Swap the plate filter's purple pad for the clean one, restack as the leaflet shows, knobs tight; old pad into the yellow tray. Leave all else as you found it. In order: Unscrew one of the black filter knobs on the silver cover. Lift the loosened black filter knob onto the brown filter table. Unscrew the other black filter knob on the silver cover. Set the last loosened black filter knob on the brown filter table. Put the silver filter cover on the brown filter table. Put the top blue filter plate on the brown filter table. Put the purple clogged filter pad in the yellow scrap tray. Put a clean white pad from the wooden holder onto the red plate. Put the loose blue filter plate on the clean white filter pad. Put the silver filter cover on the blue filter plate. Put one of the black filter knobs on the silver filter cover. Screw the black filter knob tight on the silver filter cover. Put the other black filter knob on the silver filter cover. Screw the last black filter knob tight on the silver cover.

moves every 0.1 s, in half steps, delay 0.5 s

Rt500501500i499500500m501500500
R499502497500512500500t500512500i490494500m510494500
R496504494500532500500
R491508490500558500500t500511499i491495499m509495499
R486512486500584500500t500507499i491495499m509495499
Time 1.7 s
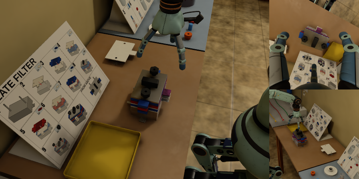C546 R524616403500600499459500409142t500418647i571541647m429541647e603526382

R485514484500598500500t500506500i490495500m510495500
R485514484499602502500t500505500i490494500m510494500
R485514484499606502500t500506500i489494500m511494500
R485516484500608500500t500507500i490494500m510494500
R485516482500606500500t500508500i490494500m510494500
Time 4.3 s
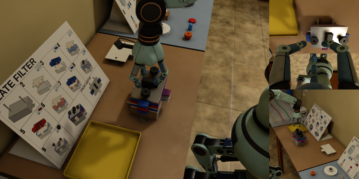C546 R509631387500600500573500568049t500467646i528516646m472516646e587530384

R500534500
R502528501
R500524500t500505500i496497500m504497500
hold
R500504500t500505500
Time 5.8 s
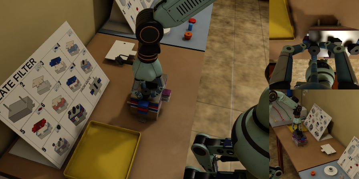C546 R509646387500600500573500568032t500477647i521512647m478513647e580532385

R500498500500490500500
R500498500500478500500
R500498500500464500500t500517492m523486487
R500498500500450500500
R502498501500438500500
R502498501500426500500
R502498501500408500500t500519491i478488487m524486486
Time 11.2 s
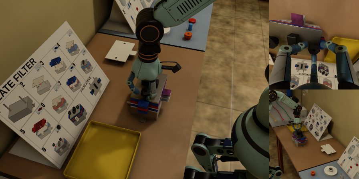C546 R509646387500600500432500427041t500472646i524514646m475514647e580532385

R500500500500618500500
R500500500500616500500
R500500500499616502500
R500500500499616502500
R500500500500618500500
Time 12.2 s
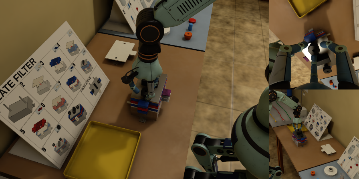C546 R509646387500600500484500599041t500472646i525514647m475514647e580532385

R500500500500522500500t500504500i496497500m504498500
R500500500500500500500t500504500i496497500m499500500
R500500500500486500500t500501500i499500500m501499500
R500500500500476500500t500504498i494497497m507495497
R500500500500464500500t500507497i490494495m512493495
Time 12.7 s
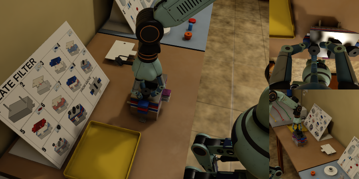C546 R509646387500600500571500570035t500475646i522513647m478513647e580532385

R500500500500448500500
R500500500500424500500i492494496m511496496
R500500500501404498500
R500500500503394499500t500507497i492494496m512496495
R500500500500392500500t500508497i490493495m513495495
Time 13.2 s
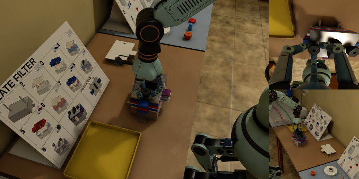C546 R509646387500600500565500576031t500477646i519512647m478512647e580532385

R500498500500394500500t500509496i489492494m514495494
R500498500500392500500t500510496i488492494m515494494
R500500500500392500500
R499500502500392500500
R499498502500392500500m514495494
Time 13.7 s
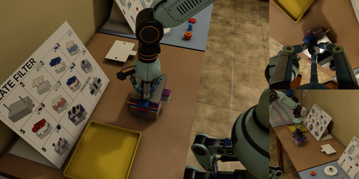C546 R509646387500600500489500599029t500477646i519511646m479511646e580532385

R499498502502392501500
R499500502502392501500
R497500501501392498500
R497498501501392498500
R497498501502392501500
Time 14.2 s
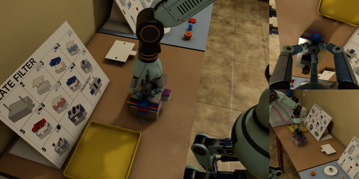C546 R509646387500600499409500542029t500477646i519511646m480511646e580532385

R497500501502392501500
R498498499500392500500
R497498501500392500500
R497500501500392500500
R498498499500392500500
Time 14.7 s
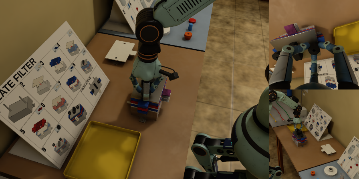C546 R510646387500600500417500444029t500477646i520510646m481512646e580532385

R498498499500392500500
R498500499502392501500
R498498499502392501500
R498498499500392500500
R498500499500400500500
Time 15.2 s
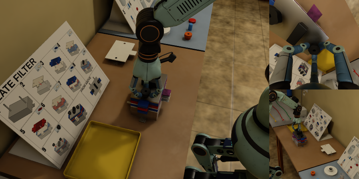C546 R510646387500600500505500400029t500478646i520511646m481512646e580532385

R500498500500438500500
R500498500500478500500
hold
hold
R500500500500504500500t500505498i493496497m506496497
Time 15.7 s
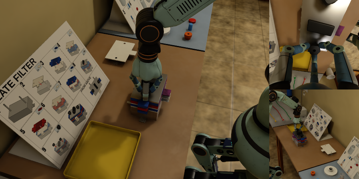C546 R509645387500600500588500452029t500478646i520511646m481512646e580532385

R500500500499510502500t500501500i499500500m501500500
R500498500499524502500t500498500i502501500m498501500
R500500500500542500500t500496500i503502500m497502500
R500500500500574500500t500496500i503502500m497501500
R500500500500602500500
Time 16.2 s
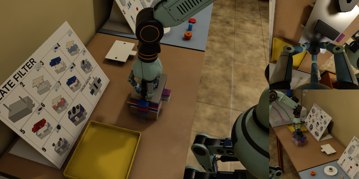C546 R509645387500600500595500469029t500478646i520511646m481512646e580532385

R500500500498614499500m498500500
R500500500498616499500t500499500i501501500
R500500500500618500500t500499500
R500500500500616500500t500499500m499500500
R500500500499616502500t500499500
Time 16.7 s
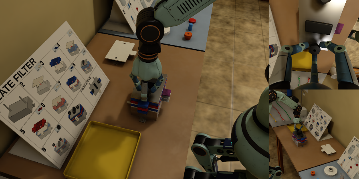C546 R509645387500600500571500430037t500474646i523513647m477515647e580532385

R500500500499616502500
R500500500498618499500
R500500500498618499500
R500500500500616500500
R500500500500616500500
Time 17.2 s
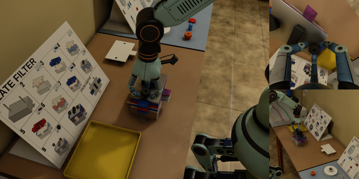C546 R509645387500600500469500405040t500472646i525514647m476514647e580532385

R500500500499616502500
R500500500499618502500
R500500500498618499500
R500500500498616499500
R500500500499618502500
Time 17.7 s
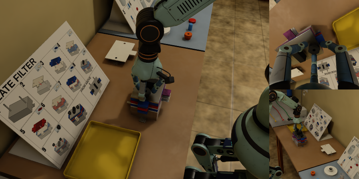C546 R509645387500600500401500486041t500472646i525514647m475514647e580532385

R500500500499618502500
R500500500500618500500
R500500500500618500500
R501500498499616502500
R500500500499612502500t500504500i495497500m504497500
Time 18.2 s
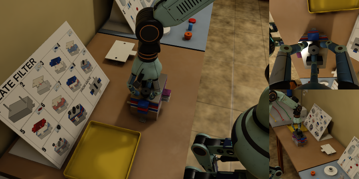C546 R509645387500600500444500583041t500472646i525514647m475514647e580532385

R500500500500584500500
R500500500500552500500t500504500m504497500
R500500500500522500500t500504500i495497500m505498500
R500500500500502500500t500504501i498499500m501500500
R500500500500486500500t500501500i498499499m502499499
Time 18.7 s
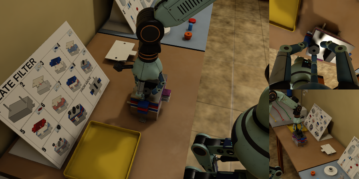C546 R509645387499600500550500587041t500472646i525514647m475514647e580532385

R500500500500474500500t500504498i493496497m507495497
R500500500500462500500t500508496i488493494m513492494
R500500500500450500500t500507497i490494495m511494495
R500500500500426500500
R500500500500404500500i491494496m511496496
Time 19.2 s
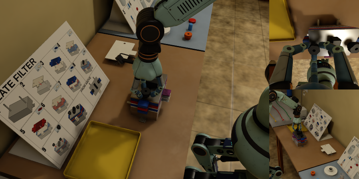C546 R509645387500600500575500567031t500477647i520511647m479513647e580532385

R500500500501394498500t500507497i491493495m512496495
R500498500501392498500t500508497i490492495m513495495
R500498500500392500500t500510496i488492494m514494494
R500500500500392500500i487492494m515494494
R500500500500392500500
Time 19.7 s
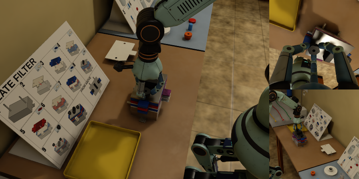C546 R509645387500600500530500595029t500477646i518511646m479511646e580532385

R500498500500394500500m514494494
R500498500502392501500
R500500500502392501500
R499500502500392500500
R499498502501392498500
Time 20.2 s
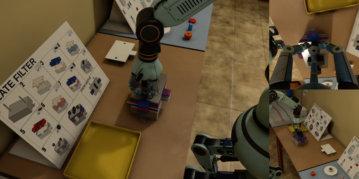C546 R509645387500600500434500575029t500477646i519510646m480511646e580532385

R499498502503392499500
R497500501502392501500
R497500501500392500500
R499498502500392500500
R497498501502392501500
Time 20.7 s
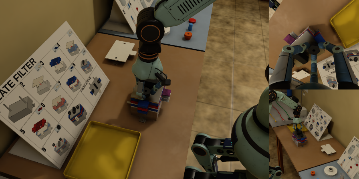C546 R509645387500600499402500482029t500477646i519510647m481511646e581532385

R497500501502390501500
R497500501500392500500
R497498501500392500500
R498498499502392501500
R498500499502392501500
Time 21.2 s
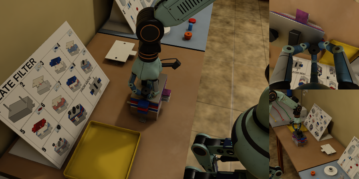C546 R510645387500600500465499406029t500477646i520510647m481511646e580532385

R497500501500392500500
R497498501500400500500
R498498499502436501500
Ri486491493
R498500499499498502500
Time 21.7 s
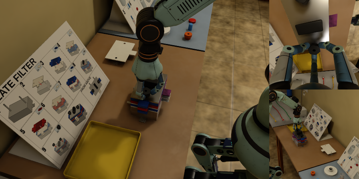C546 R510645387500600500563500422029t500478646i520511647m481511646e580532385

hold
R498498499500500500500
hold
hold
R498500499499504502500t500507497i490493495m510495496
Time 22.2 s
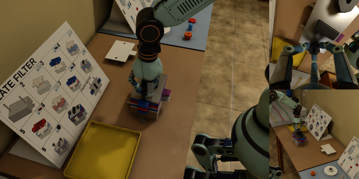C546 R510645387500600500595500470029t500478646i519511647m481512647e580532385

R498500499499510502500t500502499i496498499m503498499
R498498499500526500500t500499500i501501500m499500500
R498500499500544500500t500497500i502502500m497501500
R500500500500574500500t500495500i504503500m495502500
R500500500498602499500
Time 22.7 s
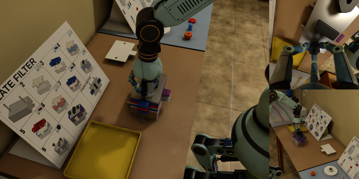C546 R510645387500600500595500470029t500478646i519511647m481512647e580532385

R500500500499614502500t500498500
R500500500500618500500t500499500
R500500500498618499500
R500500500500618500500t500499500
R500500500500616500500
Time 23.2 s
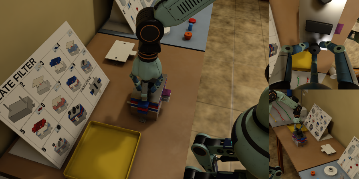C546 R509645387500600500572500431037t500474646i523513647m477514647e580532385

R500500500499616502500
R500500500499618502500i500500499
R500500500498618499500
R500500500498618499500
R500500500500618500500
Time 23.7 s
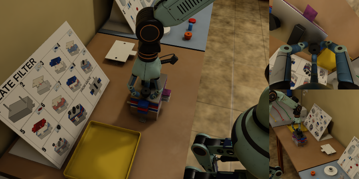C546 R509645387500600500470500405041t500472646i525514647m475515647e580532385

R500500500499616502500
R500500500499616502500
R500500500498616499500
R500500500498618499500
R500500500500618500500
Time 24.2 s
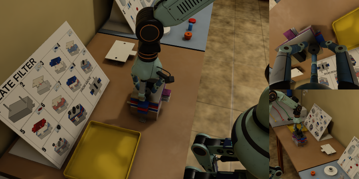C546 R509645387500600500401500486041t500472646i525514646m475515647e580532385

R500500500499618502500
R500500500499616502500
R500500500500616500500
R500500500500616500500
R500500500500612500500t500504500i496498500m505497499
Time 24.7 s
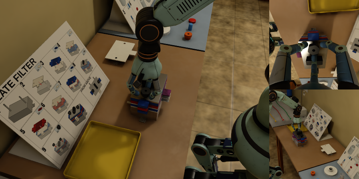C546 R509645387500600500444500583041t500472646i525514646m475515647e580532385

R500500500500586500500
R500500500499552502500t500504500
R500500500499522502500t500504500i496498500m504497500
R500500500500502500500t500504500i496498500m499500500
R500500500501486498500t500504500
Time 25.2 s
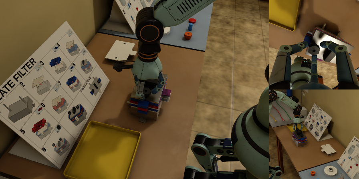C546 R509645387500600500549500587041t500472646i525514646m475515647e580532385

R500500500500474500500t500502499i497498499m504497498
R500500500500462500500t500505497i494496496m510494496
R500500500500450500500t500507497i491494495m513493495
R500500500500426500500i492494496m511495496
R500500500500404500500
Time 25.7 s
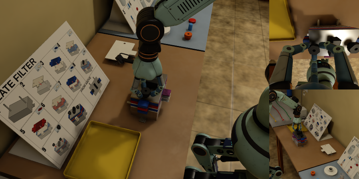C546 R509645387500600500574500568031t500477647i520512647m479513647e581532385

R500500500502394501500t500507497m511495495
R500500500502392501500t500508497i490494496m513494495
R500500500501392498500t500510496i489493495m514493494
R500500500501392498500i488493494m514493494
R500500500500392500500
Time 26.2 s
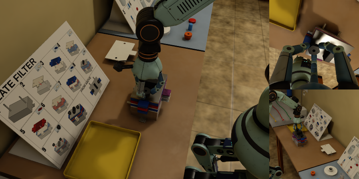C546 R509645387500600500530500595029t500477646i519511646m479512646e580532385

R499498502500392500500
R499498502500394500500
R499500502500392500500
R499500502502392501500
R499498502502392501500
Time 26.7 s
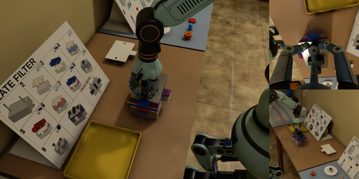C546 R509645387500600500433500575029t500478646i519510646m480512646e580532385

R497498501500390500500
R497500501501392498500
R497500501502392501500
R497498501502392501500
R497498501502394501500
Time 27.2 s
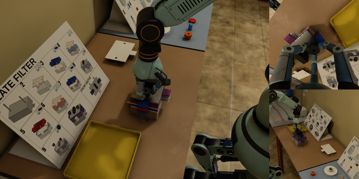C546 R510645387500600500402500482029t500477646i520510646m481512646e581532385

R497500501500392500500
R498498499500392500500
R498498499500394500500
R498500499500392500500i486494494m512492495
R497500501502392501500
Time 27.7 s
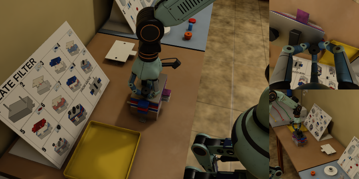C546 R510645387500600500466500406029t500478646i520510646m481512646e581532385

R498498499502394501500
R498498499500400500500
R498500499500436500500
hold
hold
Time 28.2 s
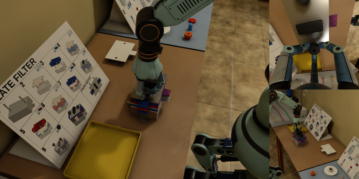C546 R510645387500600500563500422029t500478646i520511646m481512646e580532385

hold
R498500499500504500500t500505498i493496497m507496497
R498500499500510500500t500499500i499500500m501500500
R500500500499524502500t500498500i502501500m498501500
R500500500499542502500t500496500i503502500m496501500
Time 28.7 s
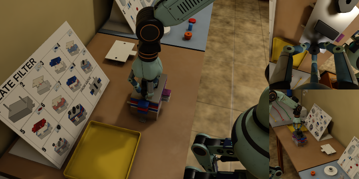C546 R509645387500600500595500470029t500478646i519511646m480512647e580532385

R500500500500574500500t500496500i503502500m496501500
R500500500500604500500
R500500500500614500500
R501500498498618499500t500499500i501501500m499500500
R501500498498616499500t500499500
R500500500500616500500t500499500
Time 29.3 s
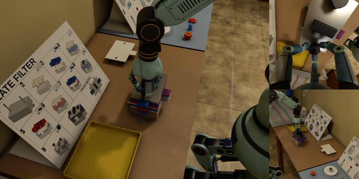C546 R509645387499600500588500453034t500476646i522512646m479514647e581532385

R500500500500616500500
R500500500499618502500
R499500502499618502500
R500500500498616499500
R500500500498616499500
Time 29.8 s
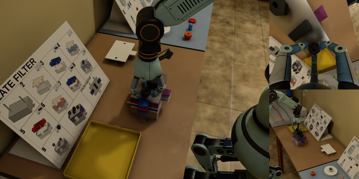C546 R509645387500600500502500400040t500473646i524514647m476515647e581532385

R500500500500616500500
R500500500499616502500
R500500500499616502500
R500500500498618499500
R500500500498618499500
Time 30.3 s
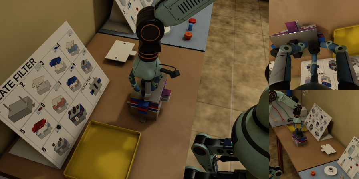C546 R509645387500600500411500454040t500472646i524514647m476514647e581532385

R500500500499618502500
R500500500499616502500
R500500500500616500500
R500500500500616500500
R500500500500616500500
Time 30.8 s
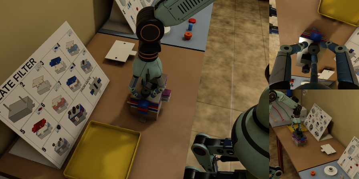C546 R509645387500600500420500560040t500472646i524514647m476514647e581532385

R500500500499612502500t500504500i496497500m505497499
R500500500499584502500
R500500500500552500500t500504500m505497500
R500500500500524500500t500504500i496498500m499500500
R500500500500502500500t500504500i496498500m499500500
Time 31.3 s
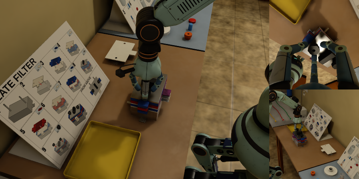C546 R509645387500600500519500598040t500472646i524514647m476514647e581532385

R500500500500486500500t500499500i499500499m501499499
R500500500500474500500t500503498i494497497m507495497
R500500500500462500500t500507497i490493495m513493495
R500500500500450500500t500509497i489492495m513493495
R500500500500426500500t500507497i492493496m510496496
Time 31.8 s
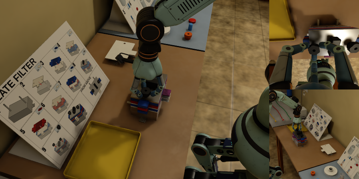C546 R509645387500600500575500566032t500476646i521512647m479513647e581532385

R500498500501404498500
R500498500501394498500t500507497i491493496m511496496
R500500500500392500500t500509497i490493495m512495496
R500500500500392500500t500510496i488492494m513494494
R500498500500392500500m513493494
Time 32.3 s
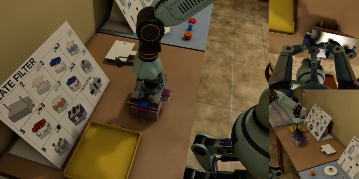C546 R509645387500600500553500585029t500477646i519511646m479511646e581532385

R500498500500392500500i488492494
R500500500502392501500
R500500500502392501500i488491494
R500498500501392498500
R499498502501392498500
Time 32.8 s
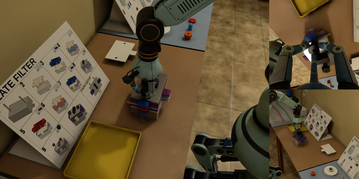C546 R509645387500600500460500592029t500477646i519511646m480511646e581532385

R499500502500392500500
R500498500500392500500
R500498500502392501500
R499500502502394501500
R499498502500392500500
